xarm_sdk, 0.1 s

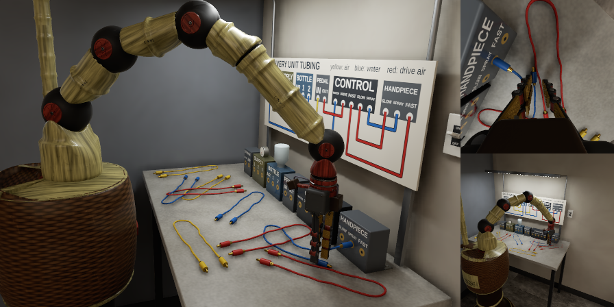R 618 -375 39, 0 0 -100, -82 -57 0, 24. Base. Camera 128 -1084 516, 32 91 -26, 94 -33 2
arm.set_servo_cartesian([618.1, -375.3, 39.5, -179.9, -0.2, -55.2])
arm.set_gripper_position(155)
base.move(0.0, 0.0, 0.0)

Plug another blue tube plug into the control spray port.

arm.set_servo_cartesian([624.7, -371.1, 31.3, -179.8, -0.4, -55.2])
base.move(0.0, -0.1, 0.0)
